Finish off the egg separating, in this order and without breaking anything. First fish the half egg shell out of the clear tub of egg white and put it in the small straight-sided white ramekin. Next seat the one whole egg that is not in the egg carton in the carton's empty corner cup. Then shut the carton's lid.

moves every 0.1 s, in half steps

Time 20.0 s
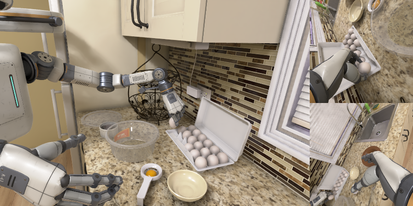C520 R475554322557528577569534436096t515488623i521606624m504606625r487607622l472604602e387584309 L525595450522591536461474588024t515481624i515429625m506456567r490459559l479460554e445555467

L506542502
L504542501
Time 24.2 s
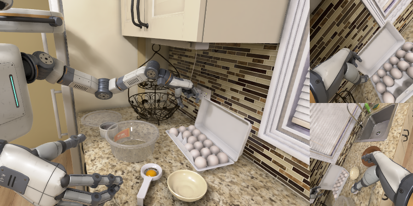C520 R475554322557528577569534436096t515488623i521606624m504606625r487607622l472604602e387584309 L541570448536593512407537492034t515487624i515420626m506456574r490460566l478461559e443562464

L516476497480460485500
L513480498483466488500
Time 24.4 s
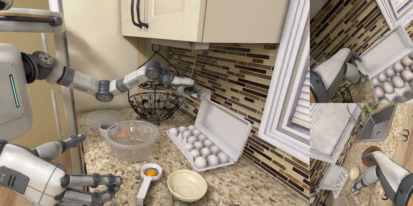C520 R475554322557528577569534436096t515488623i521606624m504606625r487607622l472604602e387584309 L542567447539591510412541476034t515487624i515420626m506456574r490460566l478461559e445564460

L510486497488476492500e513500481
L504492499493488496500
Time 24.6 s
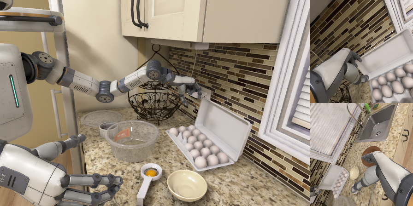C520 R475554322557528577569534436096t515488623i521606624m504606625r487607622l472604602e387584309 L543566447541591510415542468034t515487624i515420626m506456574r490460566l478461559e446564458

L502498501
L500500500500498500500
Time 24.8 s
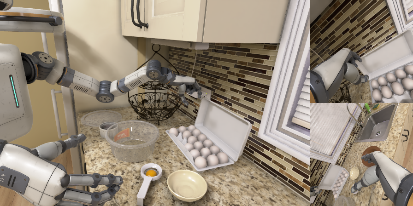C520 R475554322557528577569534436096t515488623i521606624m504606625r487607622l472604602e387585309 L544566447541591509416542467034t515487624i515420626m506456574r490460566l478461559e446564458

hold
hold
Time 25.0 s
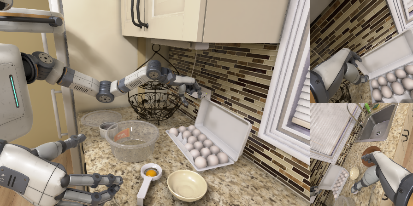C520 R475554322557528577569534436096t515488623i521606624m504606625r487607622l472604602e387584309 L543566447541591510416542466034t515487624i515420626m506456574r490460566l478461559e446564457

hold
Lt500501500i501498500m500500502
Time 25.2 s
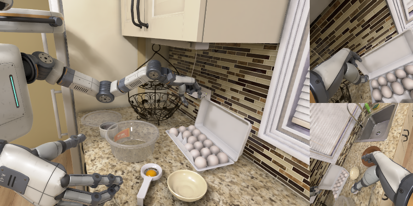C520 R475554322557528577569534436096t515488623i521606624m504606625r487607622l472604602e387584309 L543566447541591510416542466034t515487624i515420626m506456574r490460566l478461559e446564457

Lt500508501i502490501m499499517r500502508l500500502
Lt500518501i504484501m498481539r499494533l502503519
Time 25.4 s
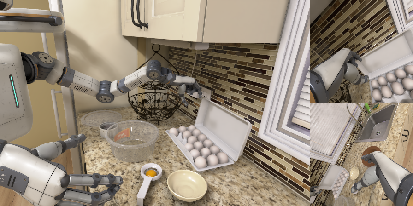C520 R475554322557528577569534436096t515488623i521606624m504606625r487607622l472604602e387584309 L543566447541591510416542466041t515491625i516414626m506457584r490462571l478461561e446564457

Lt500523499i505479499m498448547r497463553l498483544
Lt500518497m499444534r497437546l494448544
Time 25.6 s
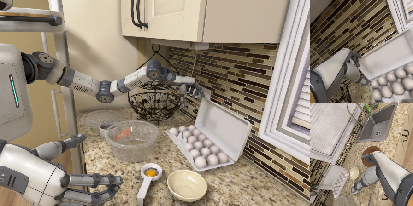C520 R475554322557528577569534436096t515488623i521606624m504606625r487607622l472604602e387584309 L543566447541591510416542466078t515506625i519400626m504426621r487445611l479457592e446564457

Li503491498m500456513r497446524l490437524
Lt500504499i501496499m500479501r501465503l495456503
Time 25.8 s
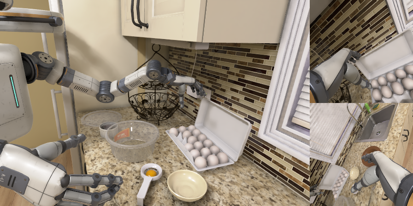C520 R475554322557528577569534436096t515488623i521606624m504606625r487607622l472604602e387584309 L543566447541591510416542466096t515512623i521396625m504399626r486404624l472410608e446564457

Lr501485498l499478493
Lm500497499
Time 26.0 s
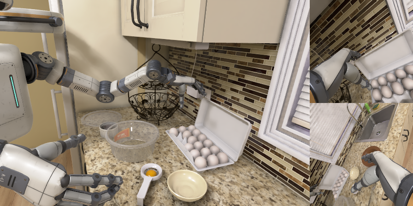C520 R475554322557528577569534436096t515488623i521606624m504606625r487607622l472604602e387584309 L543566447541591510416542466096t515513623i521395624m504394626r487395622l472400604e446564457

L502500501t500493501i500503501m500503499r500501499l501503502
L517502506501500498500t500488502i500512501m500512500r500511500
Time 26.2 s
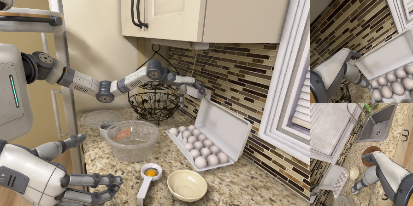C520 R475554322557528577569534436096t515488623i521606624m504606625r487607622l472604602e387584309 L544566448541591510416542466096t515509624i521397625m504396625r487396622l472400604e446564457

L536504512t500485501i500512501m500512500r500511500
L559508520501500496500t500494500i500510499m500512500r500511500l500504502
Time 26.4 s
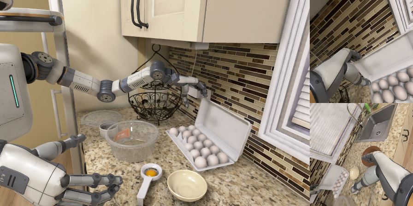C520 R475554322557528577569534436096t515488623i521606624m504606625r487607622l472604602e387585309 L549566449542590510416543466078t515499625i521407626m504405626r487405622l473405607e448562456

L575510528502500494500t500496500i500502499m500504500r500504500l500504501
L577518528502500494500t500499500i500499500r500504500l500503501
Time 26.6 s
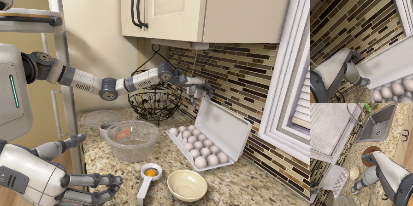C520 R475554322557528577569534436096t515488623i521606624m504606625r487607622l472604602e387585309 L558568453543589511417544466075t515499624i521409625m504409625r487408622l472408608e452559452

L570526524t500492501i500502501m500501500
L551536517501500496500t500496500i500503500
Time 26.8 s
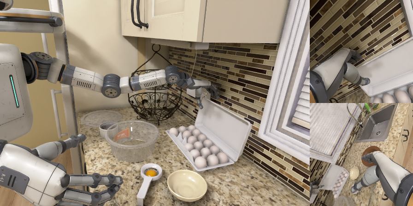C520 R475554322557528577569534436096t515488623i521606624m504606625r487607622l472604602e387585309 L565571455544589511417545467072t515495625i521409626m504409625r487409622l472408608e456554447

L528548510t500493500i500506500m500502500
L513552504
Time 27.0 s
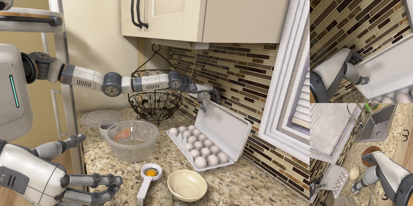C520 R475554322557528577569534436096t515488623i521606624m504606625r487607622l472604602e387585309 L567577456545589511418546467065t515492625i521412626m504412625r487410622l472408608e457551444

L504544501t500503500i500499500l500501500
L501532503
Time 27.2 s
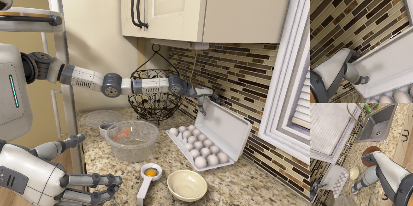C520 R475554322557528577569534436096t515488623i521606624m504606625r487607622l472604602e387584309 L567580456546588511418546467066t515493625i521412626m504413625r487410622l473409608e458552443

L501518503500500500500l500501501
Lm499496500
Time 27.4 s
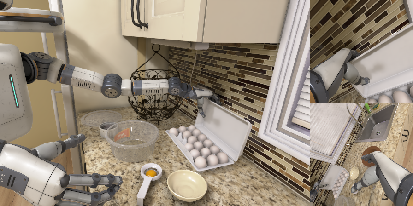C520 R475554322557528577569534436096t515488623i521606624m504606625r487607622l472604602e387584309 L567581456546588511418547467069t515496625i521411626m504413625r487410622l472409608e457552443

hold
Lm499495500
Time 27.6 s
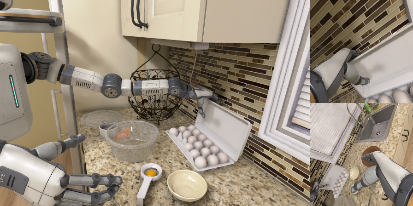C520 R475554322557528577569534436096t515488623i521606624m504606625r487607622l472604602e387584309 L567581456546588511418547467069t515496625i521411626m504413625r487410622l472409609e457553443

L488498498l501500500
L470490490498500506500m499494500l500499500
